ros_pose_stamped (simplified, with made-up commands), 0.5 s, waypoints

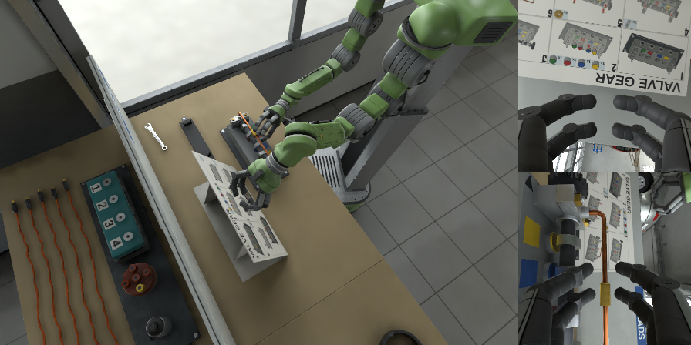R 500 174 149, 62 78 0, -1 1 100, 26, tips 19 -21 146, 18 21 147, -18 20 147, -18 -20 146. L 584 520 328, 60 28 -75, -50 86 -7, 17, tips 19 17 131, 18 -17 131, -18 -16 130, -18 17 131. Base. Camera 580 842 1119, -6 -46 -89, -100 7 3
right_pose: {position: {x: 0.5001, y: 0.1738, z: 0.1490}, orientation: {x: 0.230, y: 0.669, z: 0.666, w: 0.236}}
right_gripper: {position: 0.0256}
right_thumb: {thumb_x: 0.0185, thumb_y: -0.0207, thumb_z: 0.1462}
right_index: {index_x: 0.0184, index_y: 0.0210, index_z: 0.1471}
right_middle: {middle_x: -0.0184, middle_y: 0.0202, middle_z: 0.1468}
right_ring: {ring_x: -0.0184, ring_y: -0.0201, ring_z: 0.1465}
left_pose: {position: {x: 0.5836, y: 0.5199, z: 0.3283}, orientation: {x: -0.255, y: 0.899, z: 0.058, w: 0.351}}
left_gripper: {position: 0.0174}
left_thumb: {thumb_x: 0.0187, thumb_y: 0.0165, thumb_z: 0.1308}
left_index: {index_x: 0.0184, index_y: -0.0169, index_z: 0.1309}
left_middle: {middle_x: -0.0184, middle_y: -0.0163, middle_z: 0.1305}
left_ring: {ring_x: -0.0184, ring_y: 0.0165, ring_z: 0.1306}
base: {forward: 0.0000, left: 0.0000, turn_left: 0.000}

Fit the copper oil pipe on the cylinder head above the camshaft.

right_pose: {position: {x: 0.4758, y: 0.1443, z: 0.1598}, orientation: {x: 0.230, y: 0.669, z: 0.666, w: 0.235}}
right_gripper: {position: 0.0601}
right_thumb: {thumb_x: 0.0185, thumb_y: -0.0381, thumb_z: 0.1463}
right_index: {index_x: 0.0184, index_y: 0.0384, index_z: 0.1464}
right_middle: {middle_x: -0.0184, middle_y: 0.0385, middle_z: 0.1468}
right_ring: {ring_x: -0.0184, ring_y: -0.0384, ring_z: 0.1465}
left_pose: {position: {x: 0.5835, y: 0.5197, z: 0.3284}, orientation: {x: -0.255, y: 0.899, z: 0.058, w: 0.351}}
left_gripper: {position: 0.0179}
left_index: {index_x: 0.0184, index_y: -0.0172, index_z: 0.1308}
left_middle: {middle_x: -0.0184, middle_y: -0.0161, middle_z: 0.1305}
left_ring: {ring_x: -0.0184, ring_y: 0.0163, ring_z: 0.1307}
base: {forward: -0.0001, left: -0.0002, turn_left: 0.000}
